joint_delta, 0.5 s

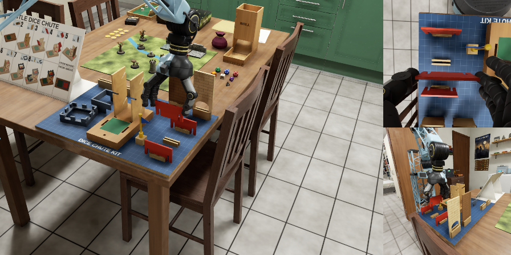R joints 47 50 22 88 -26 63 -98, 620 -392 162, -27 3 -96, 10 99 1, 98, tips 0 -61 175, 30 74 178, 0 60 180, -30 74 178. Torso joints 540. Base. Camera -424 -832 855, 78 27 -57, 35 -93 5

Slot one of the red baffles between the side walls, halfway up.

R597332565728549272481485t500517499i500500500m500478499r500500500 B500500500
